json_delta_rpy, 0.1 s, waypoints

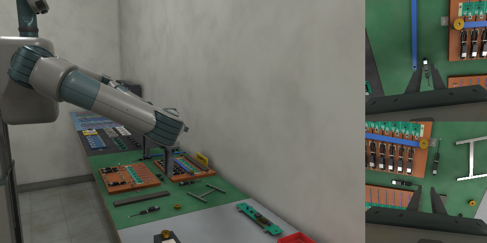R 560 -97 61, -1 1 -100, 5 -100 -1, 27. L 560 264 35, 0 0 -100, 12 -99 0, 27. Base. Camera 153 -1203 565, 38 90 -22, 92 -39 1

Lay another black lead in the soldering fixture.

{"right": {"position": {"x": 65.8, "y": -16.3, "z": -12.1}, "rotation": {"roll": 0.6, "pitch": -0.6, "yaw": -0.6}}, "left": {"position": {"x": -0.5, "y": -0.4, "z": 0.6}}, "base": {"forward": 0.6, "left": 0.1, "turn_left": 0.0}}
